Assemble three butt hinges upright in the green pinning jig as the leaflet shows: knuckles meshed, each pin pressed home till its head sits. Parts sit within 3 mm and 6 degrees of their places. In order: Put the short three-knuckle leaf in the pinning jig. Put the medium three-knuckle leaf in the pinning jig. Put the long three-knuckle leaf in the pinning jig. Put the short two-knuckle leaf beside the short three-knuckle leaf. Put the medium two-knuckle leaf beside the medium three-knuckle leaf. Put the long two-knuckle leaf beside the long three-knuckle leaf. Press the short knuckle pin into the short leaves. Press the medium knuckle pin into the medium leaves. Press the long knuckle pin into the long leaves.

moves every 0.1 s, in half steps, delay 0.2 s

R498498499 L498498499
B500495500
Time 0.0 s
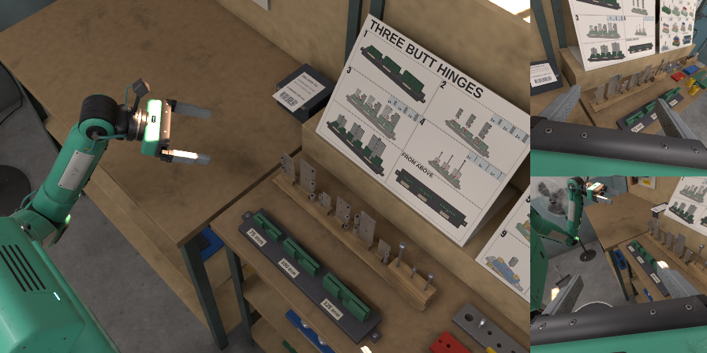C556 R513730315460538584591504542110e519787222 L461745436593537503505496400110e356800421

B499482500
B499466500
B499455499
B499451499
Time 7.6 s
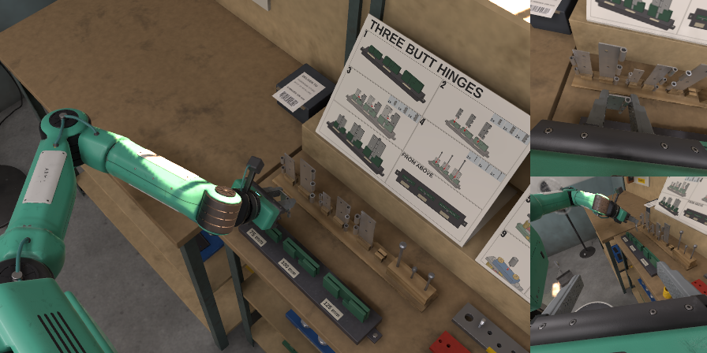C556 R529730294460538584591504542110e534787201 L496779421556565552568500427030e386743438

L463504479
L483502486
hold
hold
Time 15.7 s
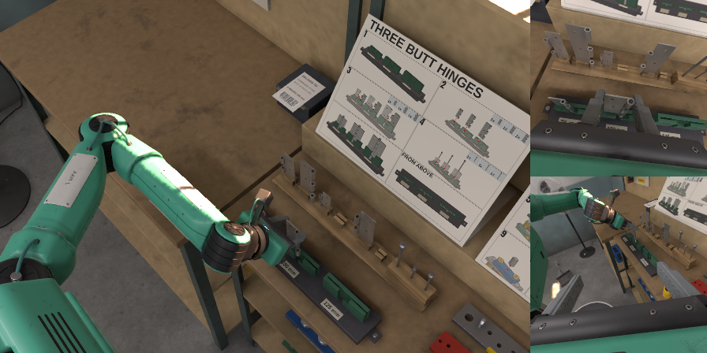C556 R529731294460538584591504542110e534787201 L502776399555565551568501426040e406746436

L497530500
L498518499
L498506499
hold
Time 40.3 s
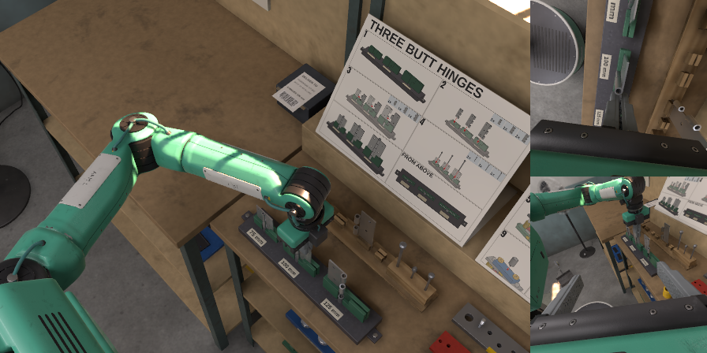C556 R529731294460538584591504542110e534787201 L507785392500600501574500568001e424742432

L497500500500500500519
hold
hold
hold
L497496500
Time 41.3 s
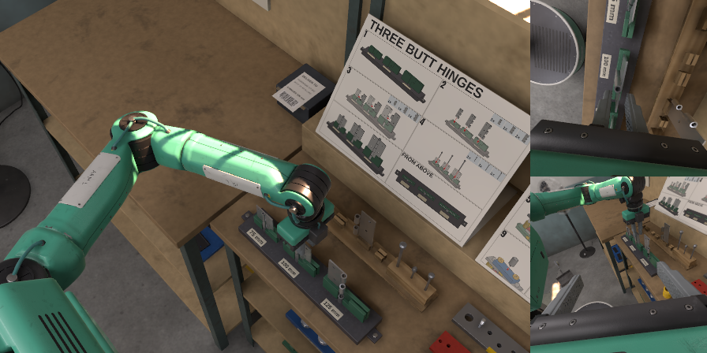C556 R529731294460538584591504542110e534787201 L507782392499600501574500568020e425741432

L577474533
L591480528
L593482520500500500500
L583488522
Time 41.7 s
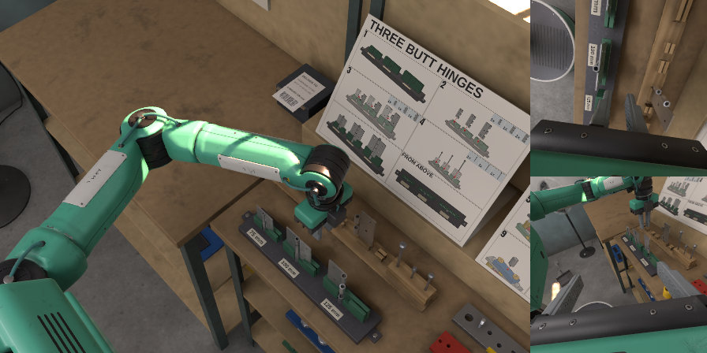C556 R529731294460538584591504542110e534787201 L518774397499600501574500568020e433736430

L568498528
L547504528
L528506523
L513502513
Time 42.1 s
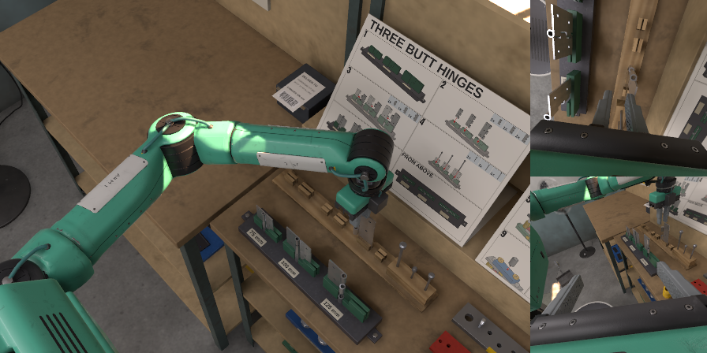C556 R530731294460538584591504542110e534787201 L536772402498600500574501568020e447732423

hold
hold
hold
hold
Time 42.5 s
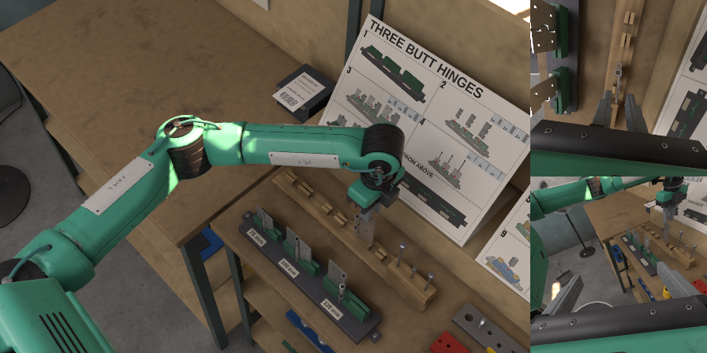C556 R529731294460538584591504542110e534787201 L541773405499600501574501568020e450732421

hold
L496500502
hold
L496498502
hold
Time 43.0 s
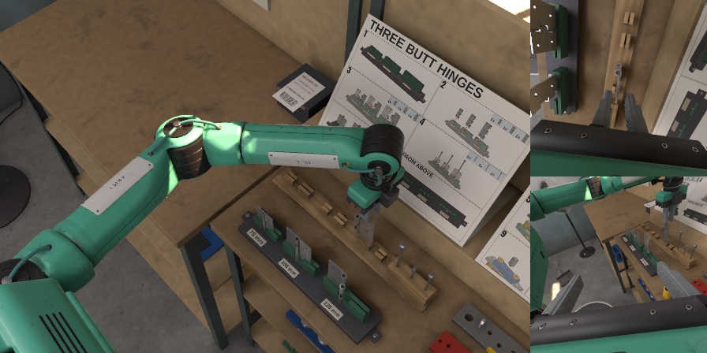C556 R529731294460538584591504542110e534787201 L541773406499600501574500568020e450732421

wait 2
L497508500
L497518500
L497526500
L497530500
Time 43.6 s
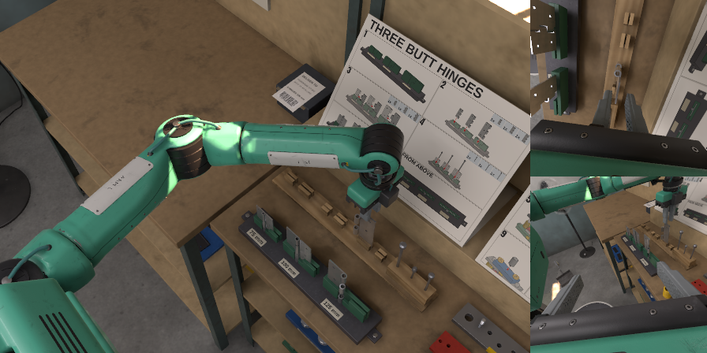C556 R529731294460538584591504542110e534787201 L541774406499600501574500568020e450732421

L497528500
L497520500
L497510500
hold
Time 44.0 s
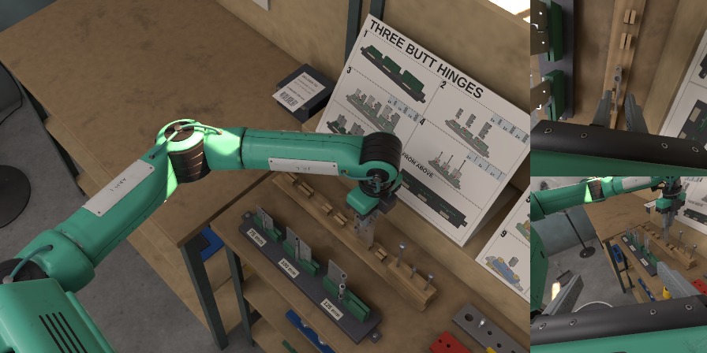C556 R529731294460538584591504542110e534787201 L541780406499600501574500568020e449735421

hold
L497498500501500498480
hold
L497498500500500500500
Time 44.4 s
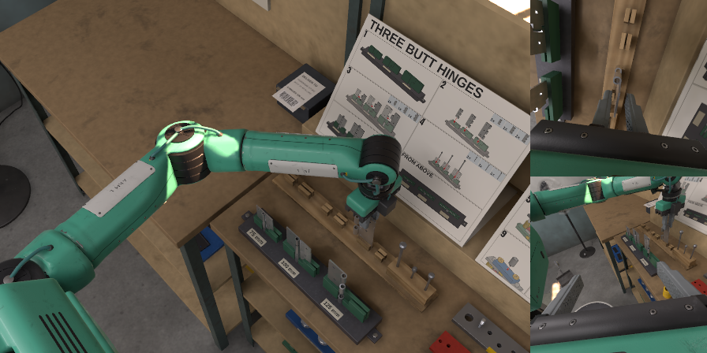C556 R529731294460538584591504542110e534787201 L541782406499600501574500568020e449736421

hold
L497494500
L497474500
L494452498
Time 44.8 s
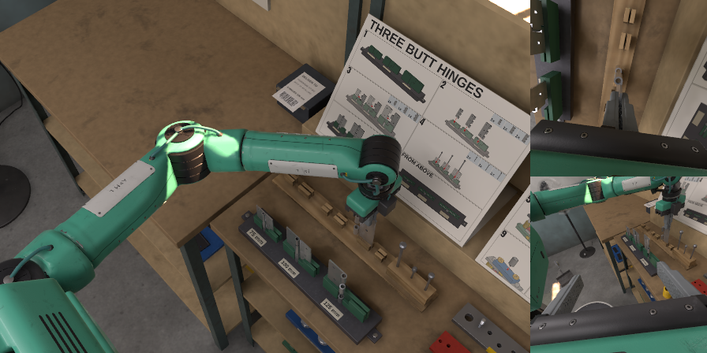C556 R529731294460538584591504542110e534787201 L541782406499600501574500568002e449736421

L482444485
L469448469
L467456446
L473466426
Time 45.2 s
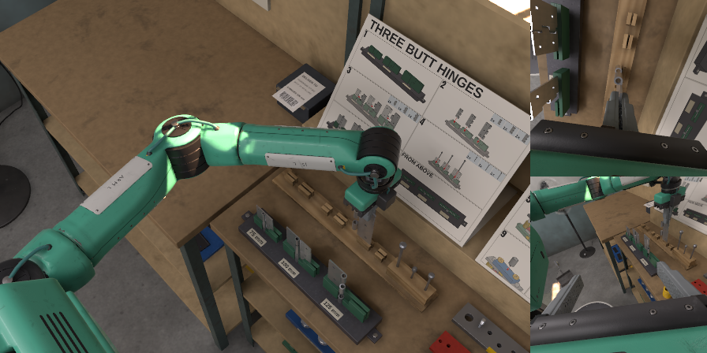C556 R530731294460538584591504542110e534787201 L539773404499600501574500568002e449732422

L495474412
L516480409499500502500e541474472
L521482406e549464466
L512484411e542476468
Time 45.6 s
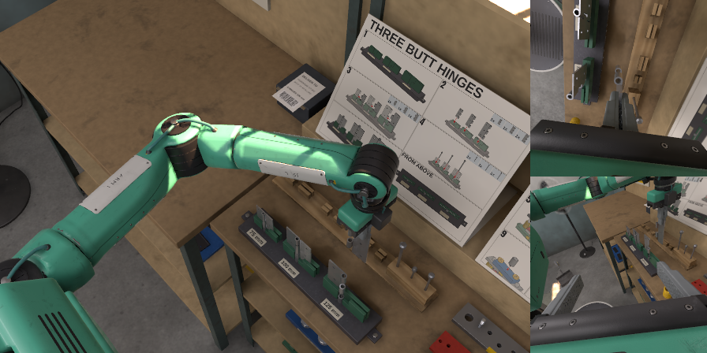C556 R529731294460538584591504542110e534787200 L536766388499600501574500568002e450731421

L490492421
L473498436
L469500453
L475500471
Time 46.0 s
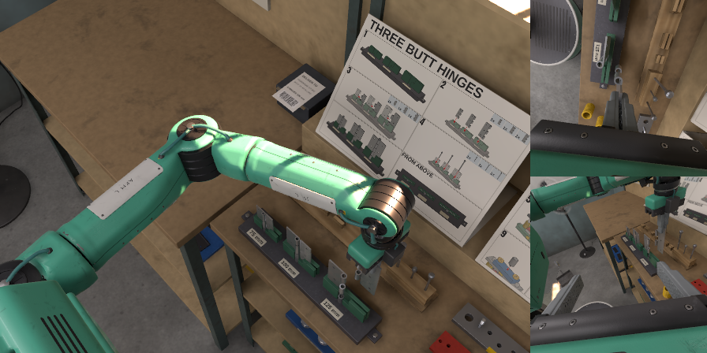C556 R530731294460537584591504542110e535787201 L537765370499600501573500568002e458726415

L485500487
hold
hold
hold
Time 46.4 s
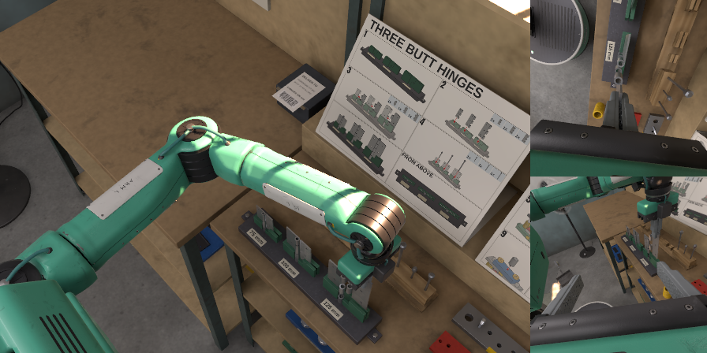C556 R529731294460538584591504542110e535787201 L533765364499600501573500568002e457727415

L495508503
L493518505501500498500
L493518505
L496514502
L497518500
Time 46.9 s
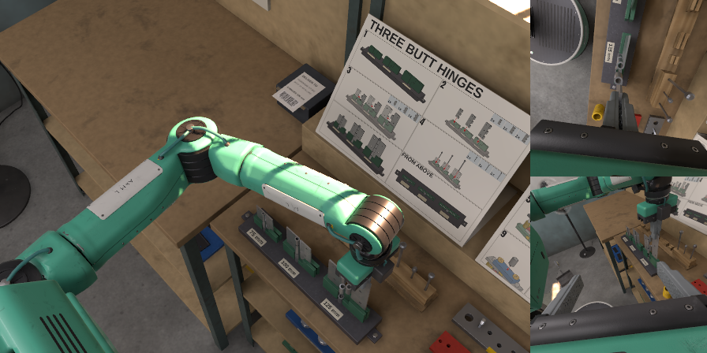C556 R529731294460538584591504542110e535787201 L533767365499600501573500568002e457728416

L497524500
L497530500
L497534500
L497530500
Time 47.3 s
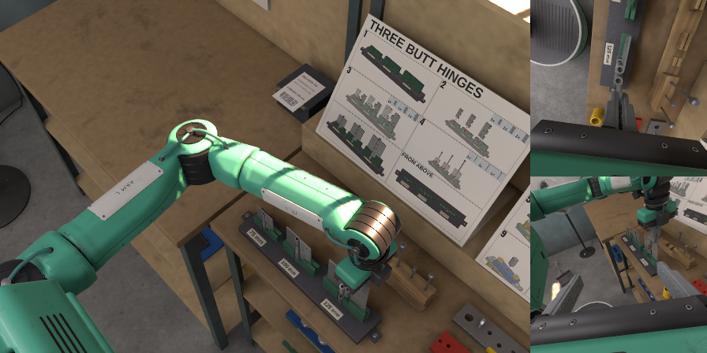C556 R529731294460538584591504542110e535787201 L533772365499600501573499568002e456730416

L496522502
L492512506
L487504510
L484498513
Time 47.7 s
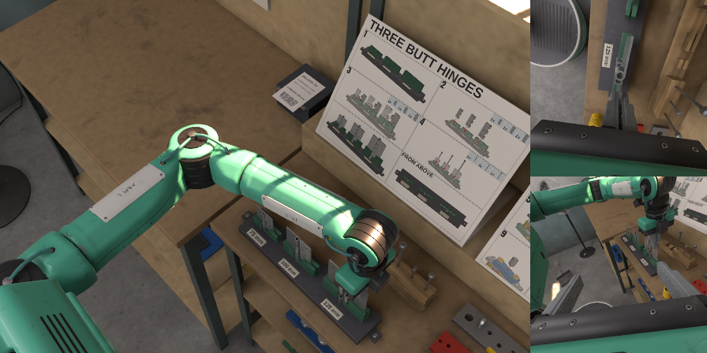C556 R530731294460538584591504542110e535787201 L532778365499600501574500568002e456734416

L485498511
L491498508
hold
hold
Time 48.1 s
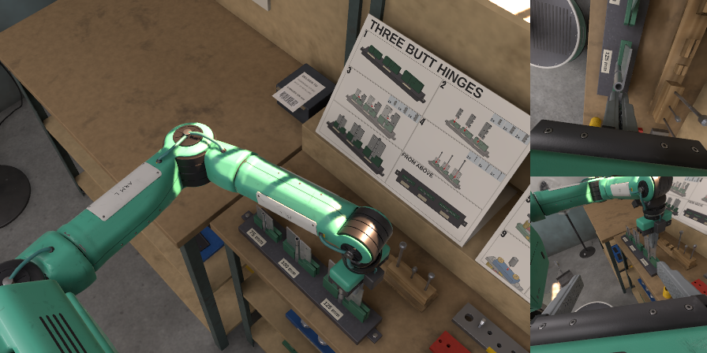C556 R529731294460538584591504542110e535787201 L530779367500600501574499568002e453734418

hold
L497500500500500500519
hold
hold
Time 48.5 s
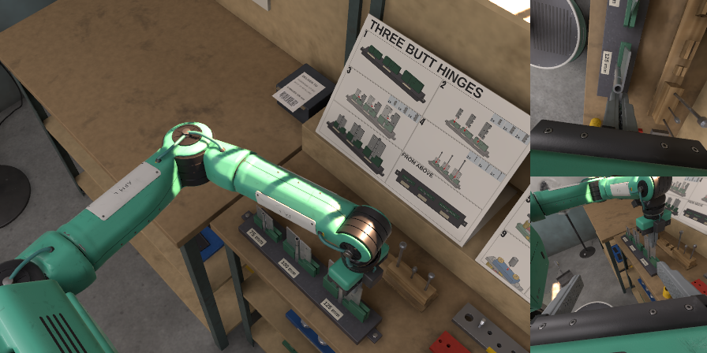C556 R529731294460538584591504542110e535787201 L530779368499600501574500568002e453734418

L497498500
L497494500
L497480500
L497466500
